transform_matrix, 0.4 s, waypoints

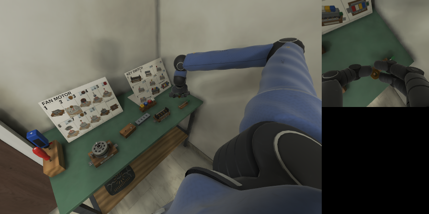R 655 -665 127, 30 -40 -87, -54 -82 19, 8, tips 0 -18 158, 15 6 159, -15 18 160. Base. Camera 119 -61 756, 57 -45 -69, -62 -79 0
matrix: 0.788 -0.535 0.304 0.655 -0.406 -0.823 -0.396 -0.665 0.462 0.189 -0.866 0.127; gripper: 0.008; thumb: 0.000 -0.018 0.158; index: 0.015 0.006 0.159; middle: -0.015 0.018 0.160
base: 0.000 0.000 0.000

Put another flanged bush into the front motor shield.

matrix: 0.881 -0.235 0.410 0.650 -0.127 -0.953 -0.274 -0.514 0.455 0.189 -0.870 0.137; gripper: 0.000; thumb: 0.000 -0.016 0.157; middle: -0.015 0.015 0.159
